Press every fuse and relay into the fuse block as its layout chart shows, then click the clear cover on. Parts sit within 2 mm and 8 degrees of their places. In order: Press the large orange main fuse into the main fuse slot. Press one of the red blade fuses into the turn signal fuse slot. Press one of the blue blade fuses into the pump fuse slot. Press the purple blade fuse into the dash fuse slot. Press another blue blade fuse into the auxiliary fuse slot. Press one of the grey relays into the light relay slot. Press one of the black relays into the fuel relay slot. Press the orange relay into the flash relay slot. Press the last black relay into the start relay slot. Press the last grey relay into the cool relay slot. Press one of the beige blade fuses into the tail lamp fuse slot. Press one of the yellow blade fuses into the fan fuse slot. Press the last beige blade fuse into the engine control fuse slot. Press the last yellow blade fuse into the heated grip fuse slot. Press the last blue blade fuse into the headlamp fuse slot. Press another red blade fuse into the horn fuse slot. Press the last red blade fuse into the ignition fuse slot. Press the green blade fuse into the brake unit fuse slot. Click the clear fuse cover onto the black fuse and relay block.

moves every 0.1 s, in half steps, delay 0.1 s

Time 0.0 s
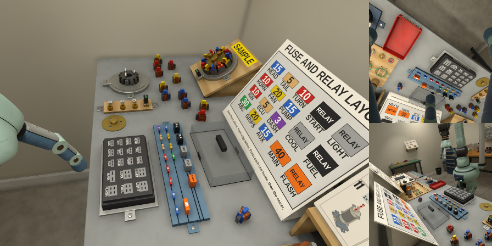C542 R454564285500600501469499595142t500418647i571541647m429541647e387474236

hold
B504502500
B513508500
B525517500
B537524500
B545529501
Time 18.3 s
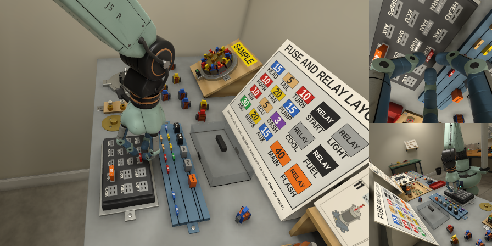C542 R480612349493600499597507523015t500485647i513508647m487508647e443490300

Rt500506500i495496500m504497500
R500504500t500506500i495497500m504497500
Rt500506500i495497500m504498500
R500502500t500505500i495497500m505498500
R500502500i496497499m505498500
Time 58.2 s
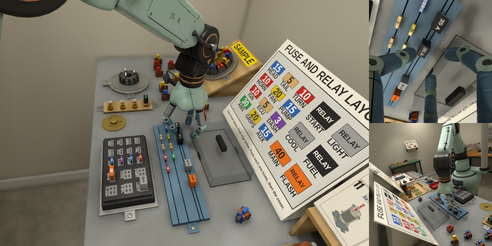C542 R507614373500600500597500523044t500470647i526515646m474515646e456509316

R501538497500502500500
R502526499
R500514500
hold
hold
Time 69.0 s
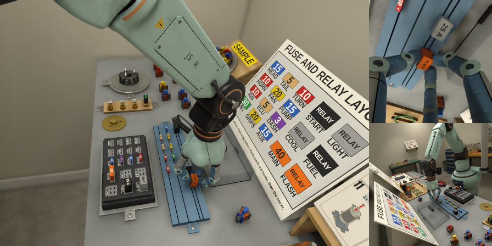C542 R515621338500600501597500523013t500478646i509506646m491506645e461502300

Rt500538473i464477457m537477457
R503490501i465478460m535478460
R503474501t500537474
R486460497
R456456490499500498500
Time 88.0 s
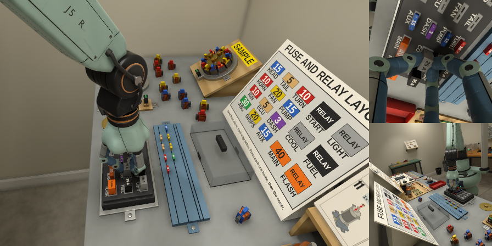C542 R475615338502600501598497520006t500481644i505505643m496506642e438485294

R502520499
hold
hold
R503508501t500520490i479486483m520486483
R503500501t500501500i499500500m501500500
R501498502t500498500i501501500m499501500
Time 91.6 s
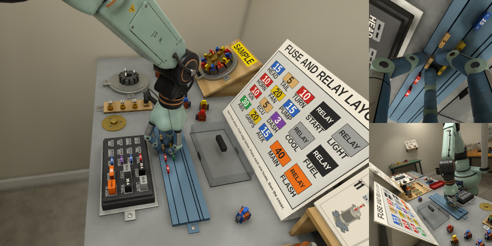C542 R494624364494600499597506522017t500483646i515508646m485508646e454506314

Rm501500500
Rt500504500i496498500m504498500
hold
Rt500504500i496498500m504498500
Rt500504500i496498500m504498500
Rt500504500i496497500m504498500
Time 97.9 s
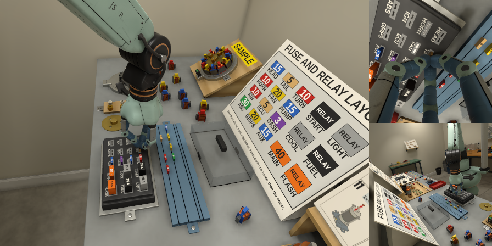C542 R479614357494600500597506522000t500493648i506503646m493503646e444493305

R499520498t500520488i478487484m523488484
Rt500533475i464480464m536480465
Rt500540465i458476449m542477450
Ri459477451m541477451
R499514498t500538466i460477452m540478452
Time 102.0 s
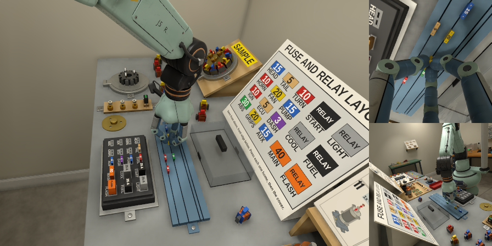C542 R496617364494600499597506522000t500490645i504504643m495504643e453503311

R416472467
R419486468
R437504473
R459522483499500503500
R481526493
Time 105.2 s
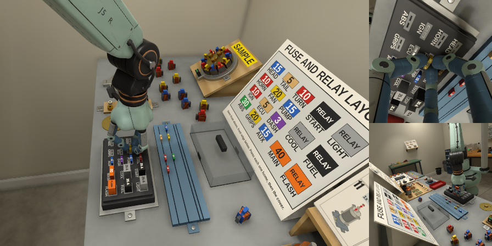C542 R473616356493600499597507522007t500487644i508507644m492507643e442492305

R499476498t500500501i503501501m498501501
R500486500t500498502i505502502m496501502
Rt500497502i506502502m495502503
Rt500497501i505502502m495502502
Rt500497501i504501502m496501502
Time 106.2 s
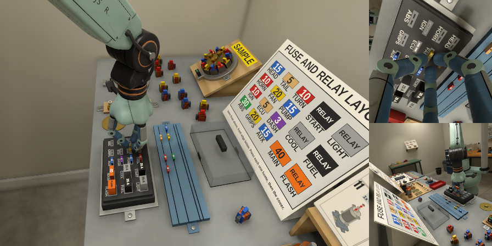C542 R473613356493600499597507522009t500488647i511507647m489507647e441490303

R500502500t500505500i496497500
R500502500t500505500i495497500m505497500
R500504500t500505500i495498500
R500504500t500511494i487493491m514492491
R500510500t500507496i492495495m509495495
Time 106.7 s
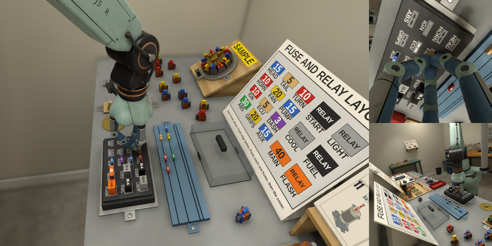C542 R473613355493600499597507522000t500493648i507504648m493504648e441491304

R500516500t500505497i494496496m507496496
R498520501
R498524501m506497498
Ri495497498
Rm506498498
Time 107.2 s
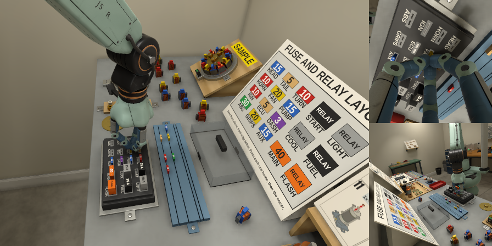C542 R473614355494600500597506522000t500492647i506502646m494502646e442491304

hold
Rt500505497m505499498
R496518500i496498498
R496502500t500501498i500500499m501501499
R499488503t500494499i506503500m495505500
R519484519t500490499i509505500m491507500
R539488537t500491500i509505500m491506500
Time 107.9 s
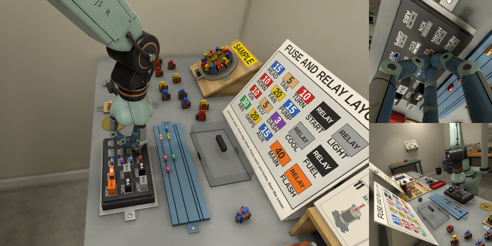C542 R473613356493600499597507522004t500489646i509504646m492505646e441491304

R555498551i506504501
R558506556m497501501
R554512554
R548518548
R534522533i499500500
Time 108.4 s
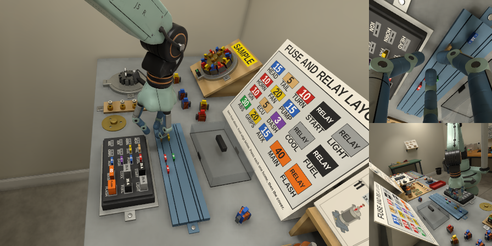C542 R487614370493600499597507522020t500482646i516509647m484510647e448500312

R523524521t500501501m501499500
R509516511
Rt500501500
hold
hold
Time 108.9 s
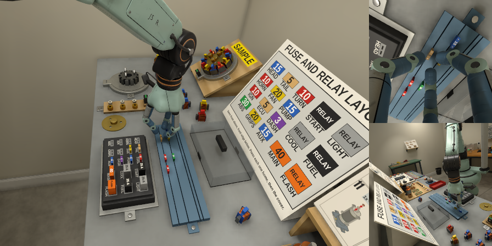C542 R491618374493600499597507522018t500483647i515509647m485509647e452506317

R502518499
R502534499
R500532500
R500520500
hold
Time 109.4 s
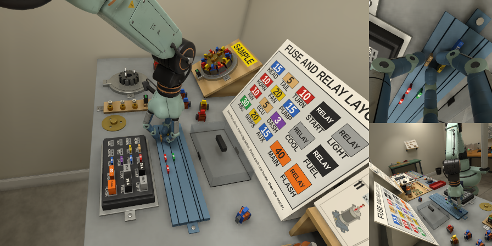C542 R492623374493600499597507522018t500483646i515509647m485509647e453508318

R500504500
hold
hold
Rt500505500i495498500m505497500
hold
Rt500505500i495497500m505497500
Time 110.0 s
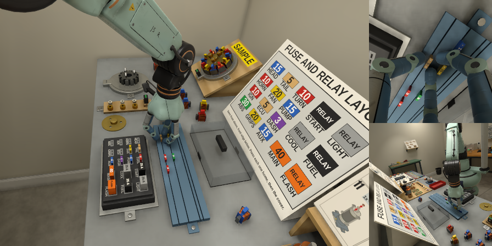C542 R492624374493600499597507522018t500483646i515508647m485509647e454509319

Rt500505500i495497500m505497500
Rt500500499i499499500m505497500
Rt500508496i490494494m510494494
Rt500523486i473484478m526484478
Rt500535474i462477459m536478459
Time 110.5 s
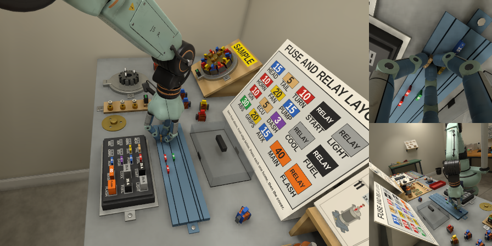C542 R492624374493600499597507522005t500488647i509506647m493505647e453509319

R500496500t500537469i462477455m537476455
R500482500t500536470m537477455
R495466496i464478458m537478456
R476458480
R453456461
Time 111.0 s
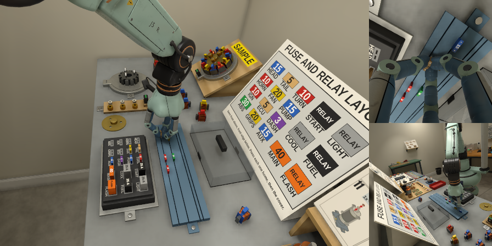C542 R491620374493600499597507522000t500490645i505504643m496504644e452507317

R434456447
R424460438
R424476438
R431494446
R453516461
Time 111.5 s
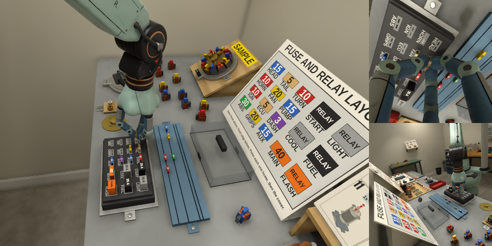C542 R474610360494600500597506522000t500491645i505504643m496504644e441491305

R476530480
R490524492
hold
hold
R500500500
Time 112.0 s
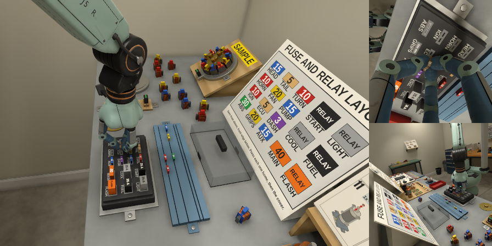C542 R467614354493600499597507522000t500491645i505504643m496504644e439489303

R500502500
R500508500
R501514502
R501516502
R500516500
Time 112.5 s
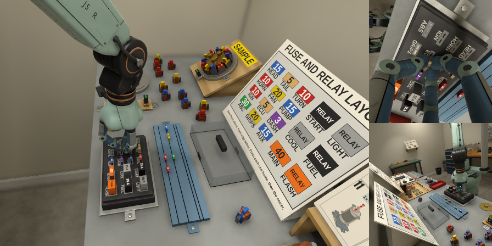C542 R467616354493600499597507522000t500490646i505504643m496504644e440490304

R500516500
R501518502t500535471
R501520502
R501522502
R501524502
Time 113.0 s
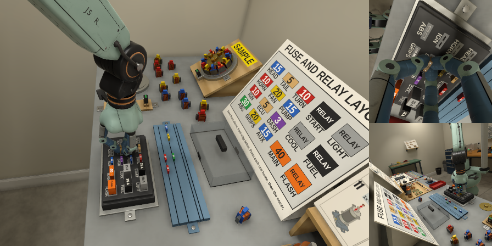C542 R467618354493600499597507522000t500491645i505504643m496504644e440491305

hold
hold
R503526501
R503530501
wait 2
R501518502t500531476i466479464m534479462
R501508502t500517489i481488484m519487483
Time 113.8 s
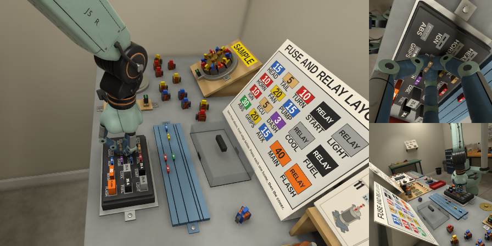C542 R467618354493600500597507522000t500491645i505504643m496504644e441491305

R501506502t500499499i502500500m498500499
R500506500t500492502i511505504m489505503
R500504500t500492502
R500502500t500492502i509504503m490504503
Rt500494502i509504503m491504503
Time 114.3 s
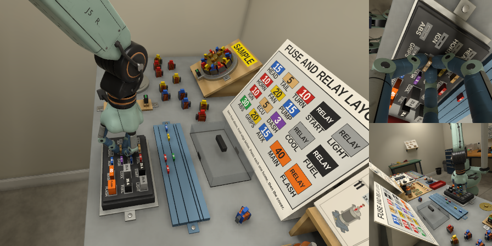C542 R467618354493600499597507522008t500485646i509506644m491506644e440491305

R499500498t500496501i508504503m492505503
R499490498i508504503m492505503
R500480500t500501500i507504503m493505503
R500476500t500503500i501501501m495503502
R500478500t500503499i498499499m501500500
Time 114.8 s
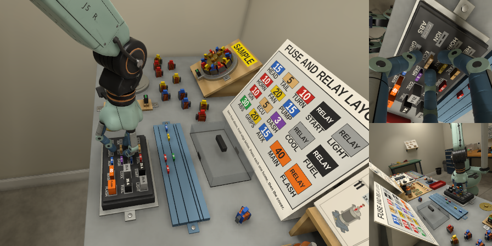C542 R467615354493600499597507522026t500479647i518510647m482510647e439490303

R500486500i497498499m503498499
Rm504498499
hold
hold
Rt500504501i495497500m505497500
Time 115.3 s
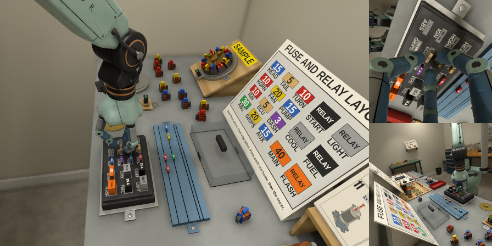C542 R467612354493600499597507522021t500482646i516509647m484509647e438488302

hold
Rt500505500i495497500m505497500
Rt500506499i494497499m506497499
Rt500506499i495497499m505497499
Rt500505500i495497500m505497500
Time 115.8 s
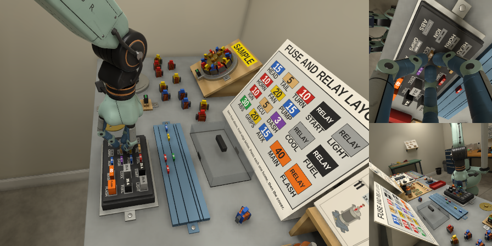C542 R467612354493600499597507522007t500489647i510505647m490506647e438488302

Rt500504500i496498500m504497500
Rt500504500i496498500m504497500
Rt500505497i493496496m507496496
R500502500t500505498i494497497
Ri494497497
R500504500i494497497m506497497
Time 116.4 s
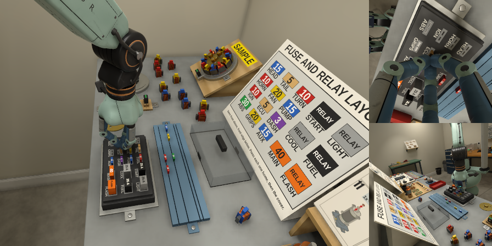C542 R467612354493600499597507522000t500492647i507503647m494504647e438488302

hold
R500502500
R500508500
R500514500
R499520498
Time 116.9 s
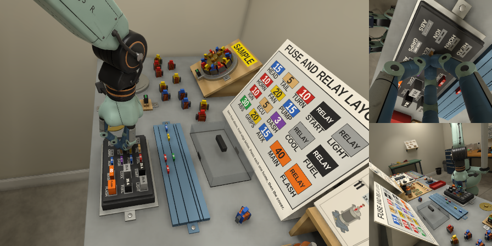C542 R467613354493600499597507522000t500493647i506503647m494504647e439489302

R497528499m506497497
R496528498
R497524499
Rt500512494i487494493m513493493
Rt500526482i470484475m530484475
Rt500537469i459478454m541478454
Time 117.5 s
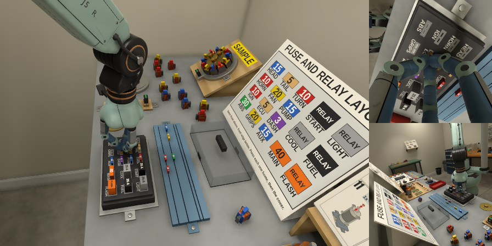C542 R468614354494600500597506522000t500492647i506502646m494502646e439489303

R496510498t500533473i463480460m537480460
R496492498t500518487i478489481m522489481
R514482510t500497498i501502498m499501498
R545480531t500490500i510507501m490506501
R573490549
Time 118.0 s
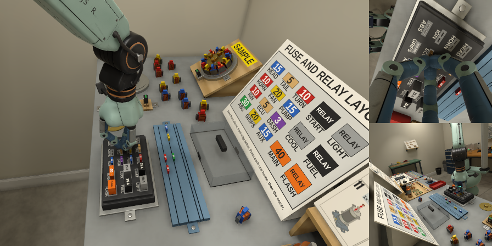C542 R468613355493600499597507522000t500492646i506502645m495502645e439489303

R586504560i507505502
R584514561t500497501
R581518556
R569520547
R550524535
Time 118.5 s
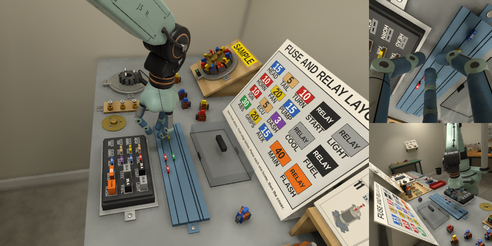C542 R490614370493600499597507522017t500483646i514508646m486508646e450502313

R530520522
hold
hold
hold
R500500500
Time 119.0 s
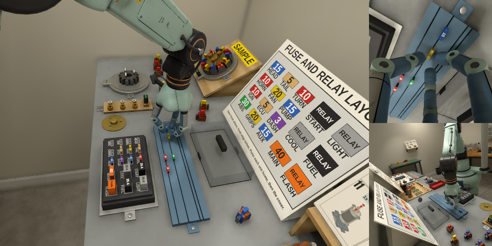C542 R497618375493600499597507522017t500483647i514508646m485508646e454509318

R501504502
R501518502
R500532500
R500532500
R500522500
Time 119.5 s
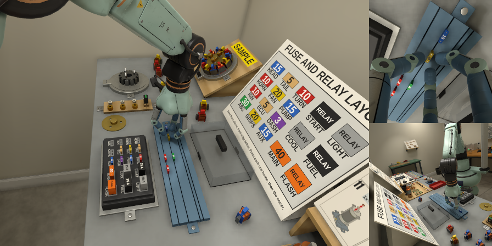C542 R497621375493600499597507522017t500483647i514508646m485508646e455511319

R500510500
hold
hold
Rt500505500i496498500m504498500
hold
Rt500505500i496498500m504498500
